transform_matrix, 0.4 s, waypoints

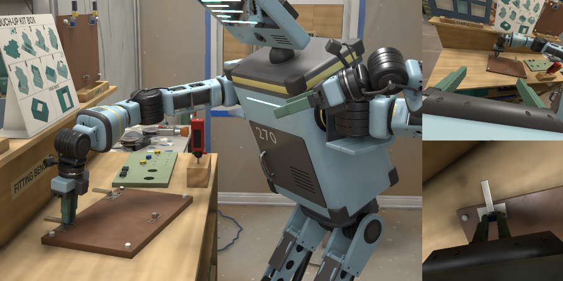R 675 -160 48, 9 -10 -99, -74 -67 0, 18. L 330 332 397, 61 -69 -39, -75 -66 -1, 110. Base. Camera 1000 1214 600, -47 -85 -24, -87 49 0
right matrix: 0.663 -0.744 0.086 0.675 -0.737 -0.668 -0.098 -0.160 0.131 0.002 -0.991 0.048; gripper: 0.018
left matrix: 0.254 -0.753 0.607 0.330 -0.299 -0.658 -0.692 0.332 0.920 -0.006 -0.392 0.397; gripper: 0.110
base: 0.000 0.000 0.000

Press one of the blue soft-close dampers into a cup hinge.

right matrix: 0.667 -0.740 0.087 0.675 -0.733 -0.673 -0.098 -0.160 0.131 0.002 -0.991 0.039; gripper: 0.000
left matrix: 0.255 -0.754 0.605 0.331 -0.298 -0.656 -0.693 0.332 0.920 -0.004 -0.392 0.396
